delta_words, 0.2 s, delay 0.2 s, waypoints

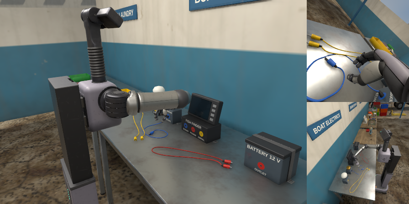R 15 532 1265, -25 97 -4, -82 -19 54, 28, tips 13 19 105, 20 60 105, 6 59 105, -8 34 56. Base. Camera 1433, -1 31 95, 100 5 0

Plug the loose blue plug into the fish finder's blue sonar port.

R left 2 down 12 away 7 tipnear 11 cw 8 tipleft 5 open 1t500500500i501500501m500500500r500500499 B500500500
